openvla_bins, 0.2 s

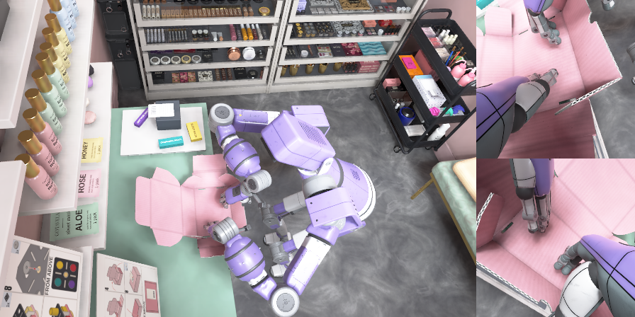R -2 185 1439, 12 38 92, -99 15 7, 80, tips 15 -1 124, 21 94 126, 4 94 125, -12 95 122. L -59 332 1363, 8 79 61, 44 52 -73, 29, tips 55 -104 74, 27 -143 97, 4 -153 102, -17 -145 98. Base. Camera 2180, 8 -53 -84

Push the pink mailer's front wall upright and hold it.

122 135 138 127 121 131 213 128 128 128 128 128 128 128 128 128 128 128 128 128 128 128 128 128 128 38 128 128 128 128 128 128 128 128 128 128 128 128 128 128 128
